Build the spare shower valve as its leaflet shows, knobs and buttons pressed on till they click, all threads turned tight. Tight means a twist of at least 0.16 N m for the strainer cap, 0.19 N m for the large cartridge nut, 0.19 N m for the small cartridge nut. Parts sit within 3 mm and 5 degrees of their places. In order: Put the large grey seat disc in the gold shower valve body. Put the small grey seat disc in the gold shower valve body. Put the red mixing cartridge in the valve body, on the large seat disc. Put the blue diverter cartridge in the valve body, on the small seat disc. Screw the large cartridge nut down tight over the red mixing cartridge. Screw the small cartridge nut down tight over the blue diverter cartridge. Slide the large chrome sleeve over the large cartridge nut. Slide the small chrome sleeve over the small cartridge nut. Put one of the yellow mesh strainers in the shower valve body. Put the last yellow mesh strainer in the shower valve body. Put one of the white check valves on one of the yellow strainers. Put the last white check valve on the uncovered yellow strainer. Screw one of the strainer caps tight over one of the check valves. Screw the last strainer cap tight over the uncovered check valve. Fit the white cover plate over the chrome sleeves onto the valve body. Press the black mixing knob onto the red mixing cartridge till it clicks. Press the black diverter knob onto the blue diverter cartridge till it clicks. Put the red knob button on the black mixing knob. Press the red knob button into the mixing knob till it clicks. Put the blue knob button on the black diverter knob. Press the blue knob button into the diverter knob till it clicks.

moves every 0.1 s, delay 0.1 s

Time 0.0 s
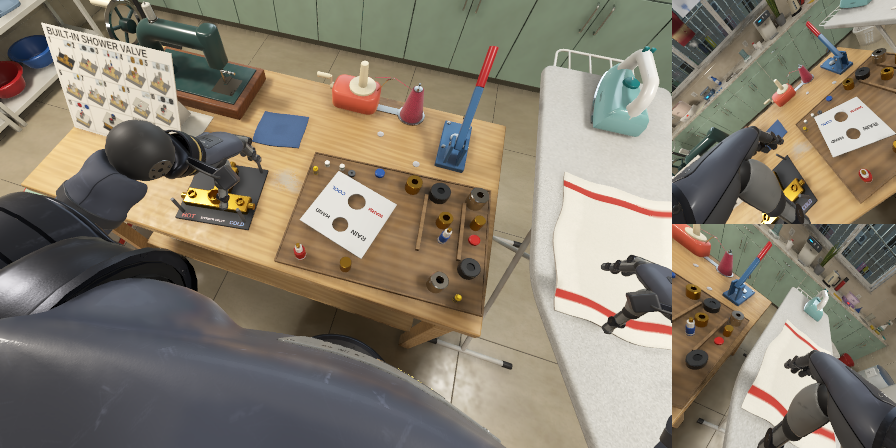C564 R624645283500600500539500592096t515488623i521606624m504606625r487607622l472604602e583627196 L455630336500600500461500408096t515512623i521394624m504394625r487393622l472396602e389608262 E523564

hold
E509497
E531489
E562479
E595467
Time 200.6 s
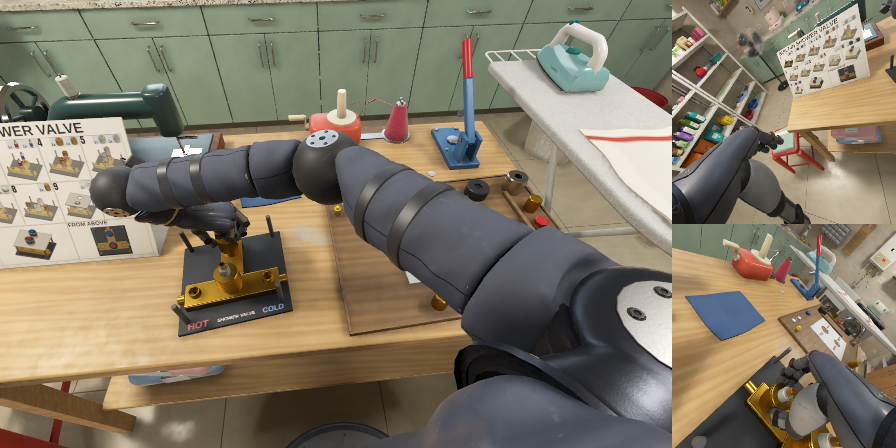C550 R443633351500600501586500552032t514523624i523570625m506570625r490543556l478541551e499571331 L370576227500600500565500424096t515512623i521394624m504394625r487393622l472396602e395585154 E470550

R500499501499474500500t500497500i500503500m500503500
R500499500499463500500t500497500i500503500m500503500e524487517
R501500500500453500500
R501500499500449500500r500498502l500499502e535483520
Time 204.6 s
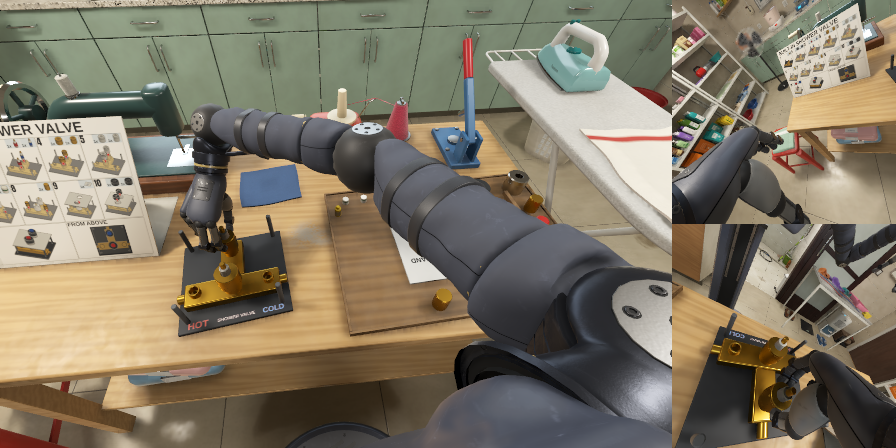C550 R443633351500600500473500404032t514523624i524570625m506569625r490540564l479539557e512573338 L370575227500600500565499424096t515512623i521394624m504394625r487393622l472396602e395585154 E470550

R500500499500546500500t504524493i498488497m500488496r500500497l501501498e556503516
R500500499500550501500l501501498
R500500499500550501500r500500497l500500498e548492510
R500500499500544501500l500500498e533482508
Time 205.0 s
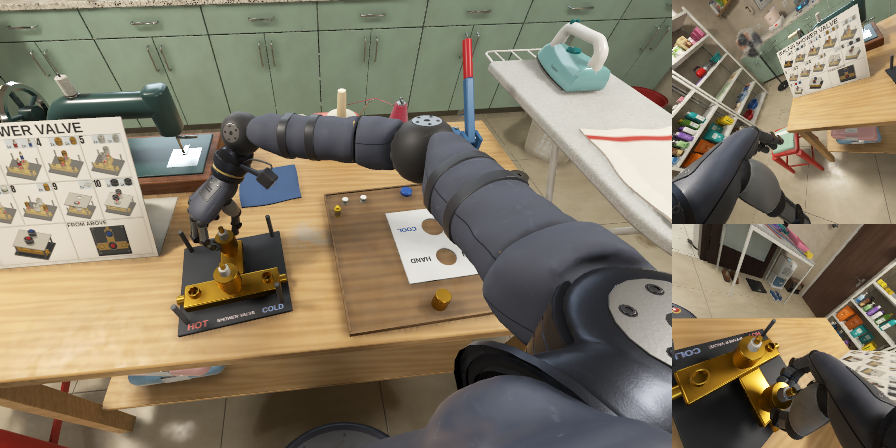C550 R443633351501600501419501442031t514524624i524570625m506569625r491540560l479540555e532574345 L370575227500600500565500424096t515512623i521394624m504394625r487393622l472396602e394585154 E470550

R499500499500537501500r499501497l500500498
R499500499500534501500t504523494m500490497l500501498
R499500499500533501500t503518496i499492499m500492498e508489502
R499500499500533500500t503521494i499491498m500491497r500501499l500501499e505498500
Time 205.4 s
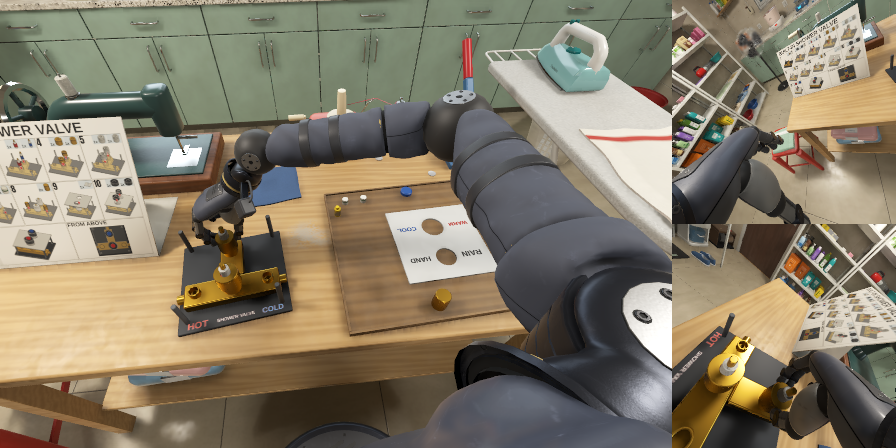C550 R443633351500600500400500494031t514523624i524569625m506569625r490541557l479541552e543567347 L370575227500600500565500424096t515512623i521394624m504394625r487393622l472396602e394585154 E470550

R499500499500533500500t504524493i498489498m500489497l500501499
R499501499500536500500t505525493i498489497m500489496r500501499
R499500500501540500500r500501499
R498500500501544500500r500501499e480510498
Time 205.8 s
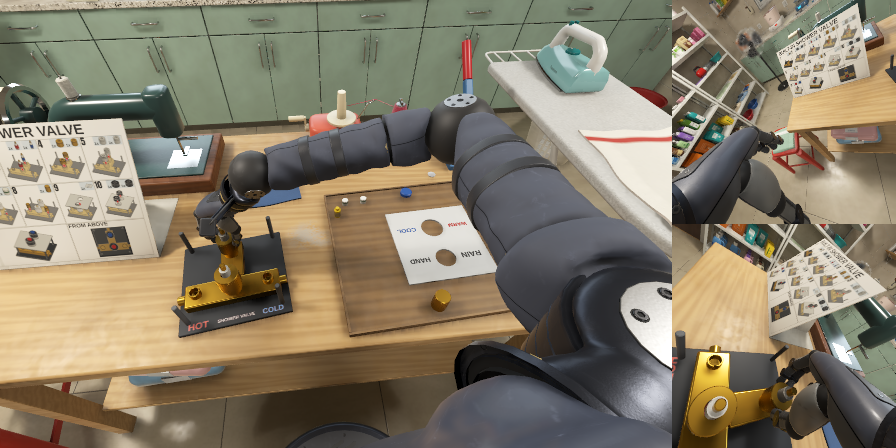C550 R443634350500600499411500545031t513523624i524569625m506569625r490542556l478542551e544568347 L370576227500600500565500424096t515512623i521394624m504394625r487393622l472396602e395585154 E470550

R498500500501548500500
R498500500501551500500
R498500501500552500500e457510490
R498500501500552499500
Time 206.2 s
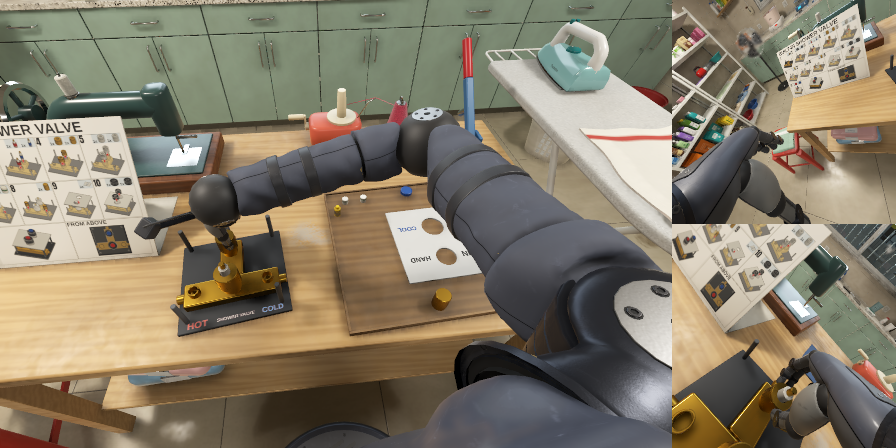C550 R443633350499600500463500593031t513523624i524569625m506569625r490543556l478542551e533572346 L370575227500600500565500424096t515512623i521394624m504394625r487393622l472396602e394584154 E470550

R498500501501552499500
R498500501501552499500e455512480
R499500501500552499500t507526493e455500480
R499501501500552499500e456485481
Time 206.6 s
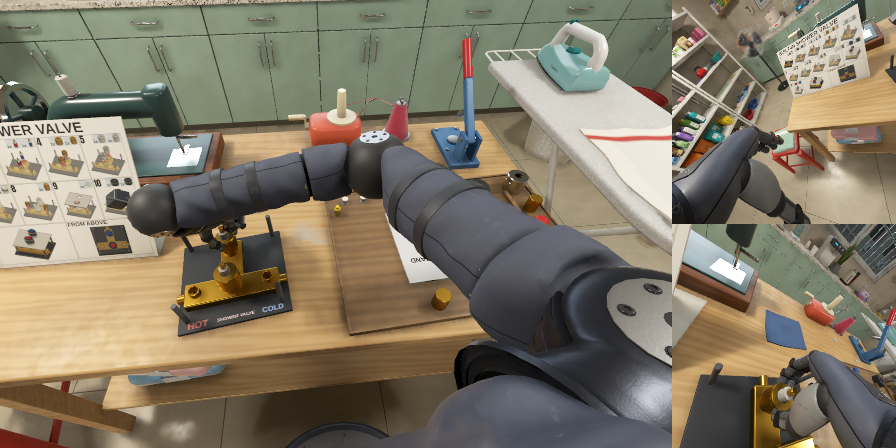C550 R443633351499600500538500593031t512523624i523569625m506569625r490543556l478542551e515577339 L370575227500600500565500424096t515512623i521394624m504394625r487393622l472396602e394585154 E470550

R499500501500552499500e459481480
R499499501500545499500
R499500501500525499500
hold
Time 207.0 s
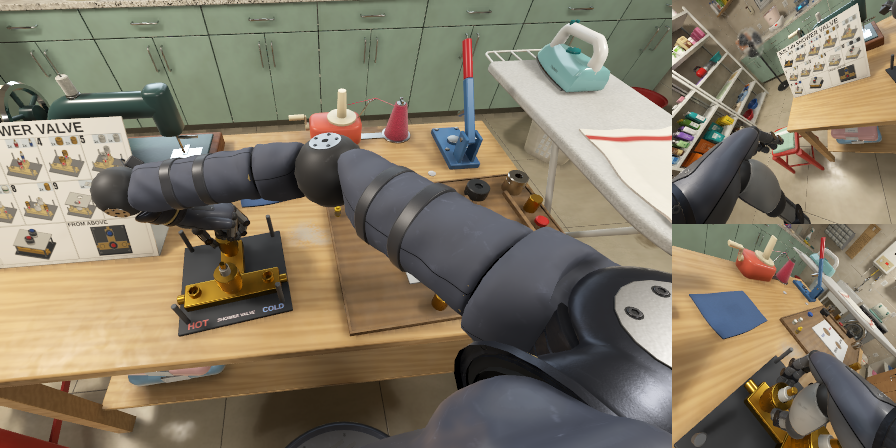C550 R443633351500600500588500548031t513524624i524569625m506570625r490543556l478542551e499572331 L370575227500600500565500424096t515512623i521394624m504394625r487393622l472396602e394585154 E470550

Rt508524493i498488497
R500500502500500500500
R500500502500498500500t504515496i499493498m500493498
R499499502500493500500t500503500i500499500m500499500
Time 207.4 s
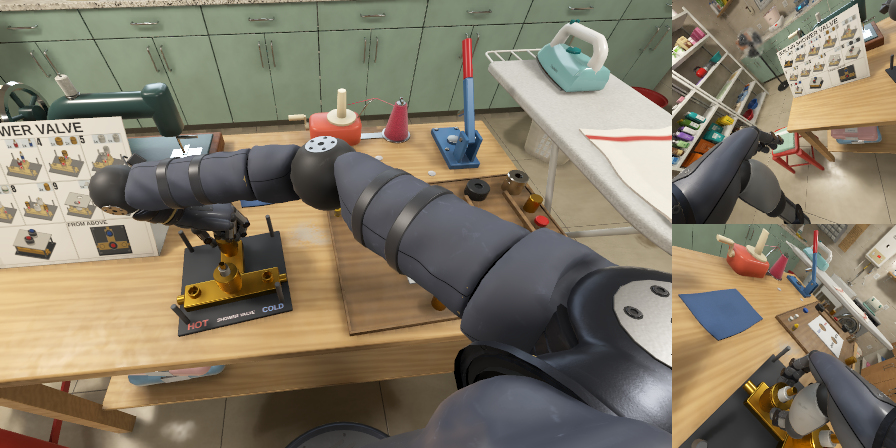C550 R443633351500600500589500546031t514524624i523569625m506569625r490543556l478542551e498573330 L370575227500600500565500424096t515512623i521394624m504394625r487393622l472396602e394585155 E470550

R499498502500486500500t499499500i500501500m500501500
R500499502500478500500t499498500i500502500m500502500
R500499500500469500500t499497500i500504500m500503500e517491514
R500499500500458500500t499497500m500504500
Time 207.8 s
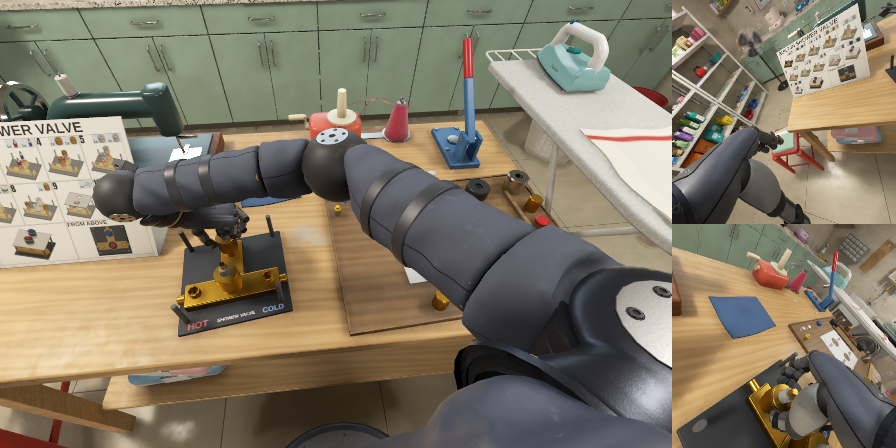C550 R443633351500600501574500567036t513521624i523571625m506572625r490543556l478542551e502572333 L370575227500600500565500424096t515512623i521394624m504394625r487393622l472396602e395585154 E470550

R500499500500451500500i500501500e531484520
R501500500500448499500t501498500i500501500m500501500r500500503l501498502
R501500500500447500500t502499500r500499504l501497503e539485518
R500500499499447500500t502500500r500498507l500499504
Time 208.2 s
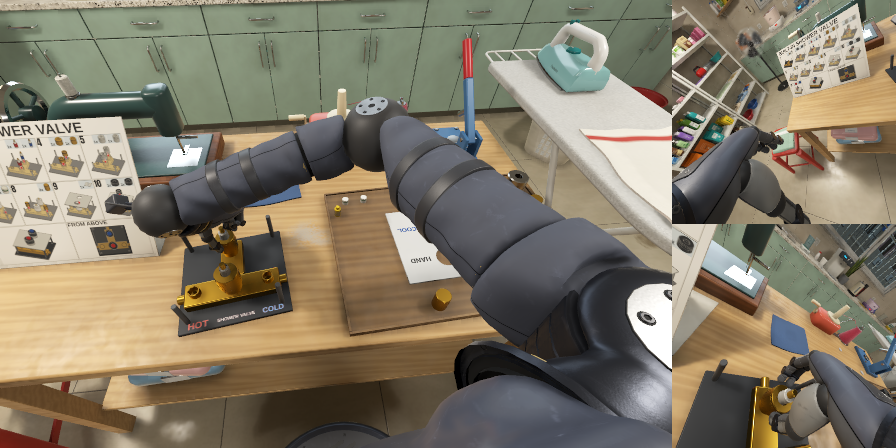C550 R443633351500600501509499600042t513518624i523574625m506575625r490542557l479540552e515566341 L370575227500600500565500424096t515512623i521394624m504394625r487393622l472396602e394585154 E470550

R500500499499447500500l500499504e542488513
R501500500499447500500r500500503
R500499500500449501500r500500502l500500502e537491507
R500499500500454501500r500500502l500500502e526488504
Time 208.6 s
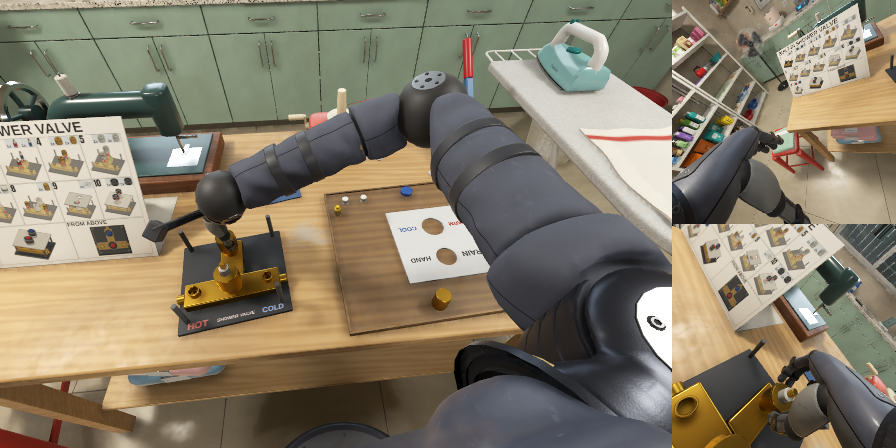C550 R443633350501600500435500576042t515518624i523575625m506575625r490541563l478539557e532560347 L370575227500600500565500424096t515512623i521394624m504394625r487393622l472396602e394585154 E470550

R500500500499459500500e514482502 Le501498499
R500500501499464500500r500500502l501500502
R500499502499470501500
R499499502499474501500
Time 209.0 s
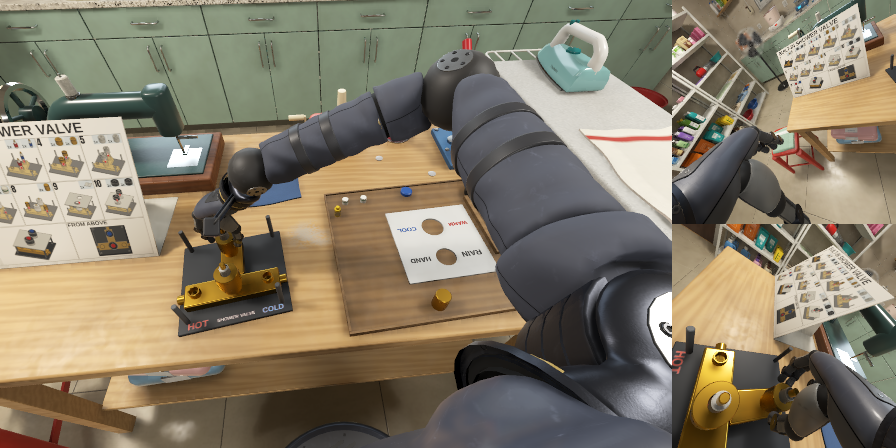C550 R443633350501600501403501526042t515518624i523575625m506575625r490541566l479539559e540554348 L370576227500600500565500424096t515512623i521394624m504394625r487393622l472396602e395585154 E470550

R499500502500474501500
R499499501500480501500
R500500500500491500500
hold
